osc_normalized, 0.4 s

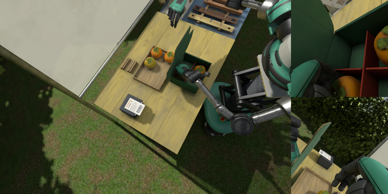R 596 -264 1077, 21 36 -91, 45 79 42, 9, tips 15 35 124, 24 59 126, 6 59 126, -10 40 66, -21 39 59. L 549 -41 856, 22 -3 -97, -19 98 -7, 52, tips 14 -1 125, 15 -91 125, 6 -45 63, -10 -43 55, -22 -42 51. Base. Camera 676 453 1809, 10 -33 -94, -99 -4 -10

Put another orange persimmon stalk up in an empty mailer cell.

[0.033, 0.008, -0.045, -0.017, 0.018, -0.028, 0.79, 0.001, -0.023, 0.003, 0.000, 0.019, 0.000, 0.000, 0.016, 0.000, 0.000, 0.000, 0.000, 0.000, 0.000, 0.000, -0.002, 0.003, 0.036, 0.000, 0.000, 0.000, -0.13, -0.001, 0.007, 0.001, 0.000, 0.000, 0.000, 0.000, 0.000, 0.000, 0.000, 0.000, 0.000, 0.000, 0.000, 0.000, 0.000, 0.000, 0.000]
